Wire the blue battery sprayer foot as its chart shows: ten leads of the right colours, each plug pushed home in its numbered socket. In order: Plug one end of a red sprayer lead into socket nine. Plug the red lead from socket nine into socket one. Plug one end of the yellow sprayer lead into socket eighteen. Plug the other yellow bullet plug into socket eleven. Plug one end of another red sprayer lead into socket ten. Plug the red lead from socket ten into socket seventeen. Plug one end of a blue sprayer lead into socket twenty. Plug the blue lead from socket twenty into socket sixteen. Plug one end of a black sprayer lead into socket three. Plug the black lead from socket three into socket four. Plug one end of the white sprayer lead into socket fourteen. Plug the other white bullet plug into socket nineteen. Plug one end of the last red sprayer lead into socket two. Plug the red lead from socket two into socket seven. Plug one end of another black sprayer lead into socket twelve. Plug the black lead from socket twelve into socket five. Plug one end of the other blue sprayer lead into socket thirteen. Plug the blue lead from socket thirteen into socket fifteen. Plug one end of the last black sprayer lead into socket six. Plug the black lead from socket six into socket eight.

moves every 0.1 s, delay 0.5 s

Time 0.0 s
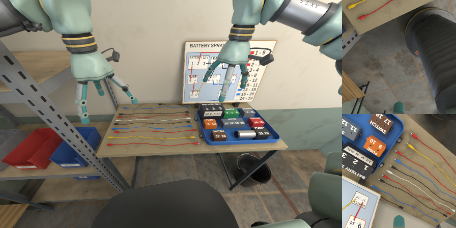C542 R546553349500600500401500485142t500418647i571541647m429541647e600516309 L447555326500600500599500515142t500582647i571459647m429459647e390514289 E491542

R500499499 L500499499
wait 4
R499498498
hold
L499499498
hold
Rt500501500i499500500m501500500
Rt500509500i492496500m508496500 L501499489
Rt500512500i490494500m510494500 L503499475
Rt500511500i491494500m509494500 L504499456
Rt500508499i491495499m509495499 L503498441
Rt500506500i491495500m509495500 L499498430
Rt500505500i491495500m509495500 L493499426
Rt500506500i490494500m510494500 L485499426
Rt500507500i490494500m510494500 L476500428
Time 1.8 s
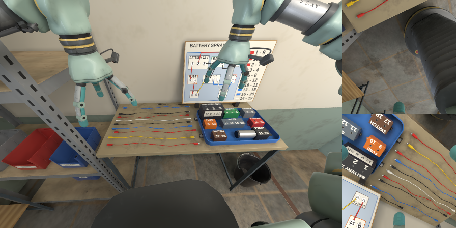C542 R546553349500600500401500485128t500428647i562536647m438536647e600516309 L448555322500600500599500515142t500582647i571459647m429459647e389514288 E491542

Rt500508500i490494500m510494500 L466499433
Rt500508500i490494499m510494499 L457499438
Rt500508500i490494495m510494495 L448499446
Rt500508500i490494491m510494491 L441499453
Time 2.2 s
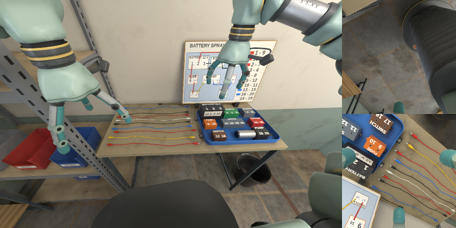C542 R546553349500600500401500485107t500436647i552530647m448530647e600516309 L447555302500600501599500515142t500582647i571459647m429459647e384515284 E491542

Rt500508500i488493487m512493487 L435499461
Rt500511495i490494490m510494490 L431499468
Rt500512492i490495494m510495494 L436499476
Rt500512489i491495498m509495498 L446499483
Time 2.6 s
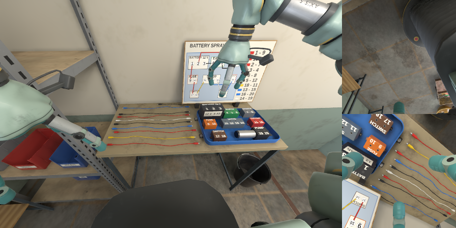C542 R546553349500600500401500485083t500445647i540523646m460523646e600516309 L437555281500600501599500515142t500582647i571459647m429459647e373517272 E491542

Rt500513490i495497500m505497500 L456499489
Rt500510493i496497500m504497500 L463499493
Rt500508497i496497500m504497500 L469499494
Rt500505499 L472499495
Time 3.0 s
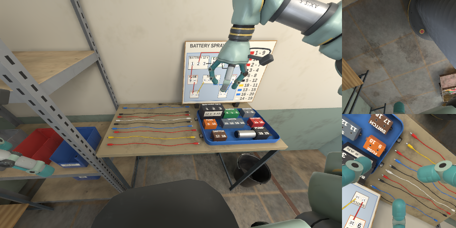C542 R546553349500600500401500485054t500457644i527515634m473515634e600516310 L417555270500600501599500515142t500582647i571459647m429459647e360525249 E491542

Rt500505500 L479499495
Rt500504500
Rt500503499i498499499m502499499 L494499498
Rt500505497i494497496m506497496
